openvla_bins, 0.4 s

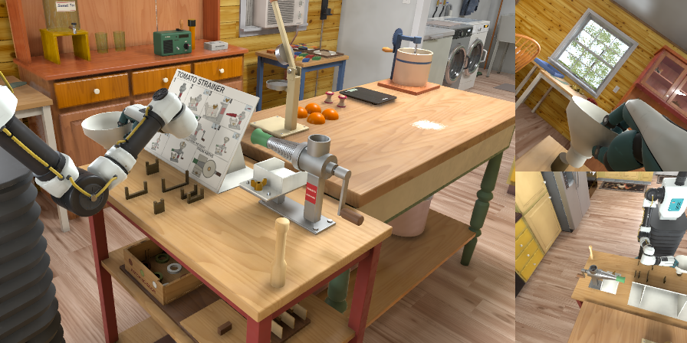R -384 -108 1307, -57 52 64, -61 -79 10, 0, tips 13 39 124, 23 51 125, 2 52 125, -10 43 55, -22 42 51. Base. Camera 620, 4 -90 -43

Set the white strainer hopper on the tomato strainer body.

186 123 91 126 158 145 0 128 128 128 128 128 128 128 128 128 128 128 128 128 128 128 128 128 128
